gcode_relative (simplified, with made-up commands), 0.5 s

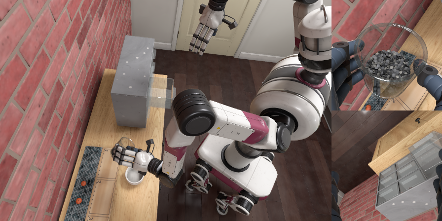R 458 49 501, 0 0 -100, 0 100 0, 126, tips 0 -75 145, 23 74 147, 0 74 147, -23 74 147. L 494 532 210, 95 9 -28, -14 -70 -70, 64, tips 0 43 145, 23 -36 146, 0 -38 147, -23 -38 147. Camera 217 742 1040, 26 -49 -84, -80 -59 9

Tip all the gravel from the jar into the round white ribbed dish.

T2 G91 G1 X-35.2 Y47.4 Z-65.5 A14.0 B-0.7 C-5.3 S48.8
